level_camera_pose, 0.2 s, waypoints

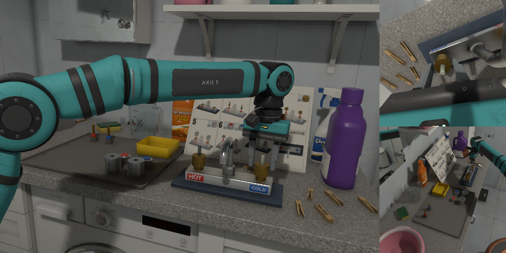R 206 290 728, 0 100 0, -89 0 45, 47. Camera 381, 1 26 97, 100 -4 0
R552573432500600500411500545047

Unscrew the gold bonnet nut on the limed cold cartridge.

R552573432500600500453500588047
